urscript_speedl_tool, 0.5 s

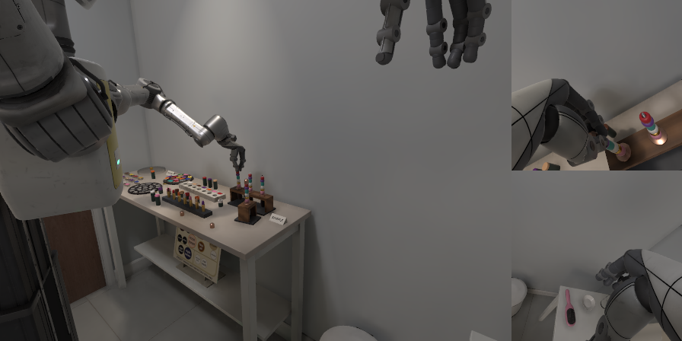R 198 -41 359, 0 100 0, 91 0 42, 104, tips 9 -10 133, 25 112 135, 7 113 135, -11 113 131. L -89 328 1193, 0 100 0, -57 0 -82, 2, tips 18 -45 132, 24 -56 132, 6 -70 135, -11 -44 65. Base. Camera 1298, -1 27 96, 100 2 0

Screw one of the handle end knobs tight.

speedl(in_tool([-0.001, 0.002, 0.001, 0.00, 0.00, 0.00]), a=5) # right
rq_move(0) # right
set_thumb([0.000, 0.000, 0.000]) # right
set_index([0.000, 0.000, 0.000]) # right
set_middle([0.000, 0.000, 0.000]) # right
set_ring([0.000, 0.000, 0.000]) # right
speedl(in_tool([0.002, -0.001, 0.001, -0.01, 0.00, -0.01]), a=5) # left
rq_move(217) # left
set_thumb([-0.001, 0.014, 0.000]) # left
set_index([0.001, -0.013, 0.000]) # left
set_middle([-0.001, -0.014, -0.002]) # left
set_ring([0.000, 0.000, 0.000]) # left
set_base([0.000, 0.000, 0.000])
